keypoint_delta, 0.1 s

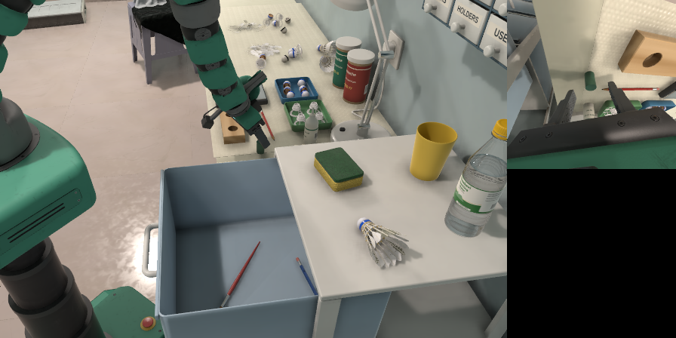R 7 630 899, 39 89 24, -52 0 85, 60. Camera 1434, -1 64 77, 100 1 0

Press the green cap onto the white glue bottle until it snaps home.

R505519502501499501501499501
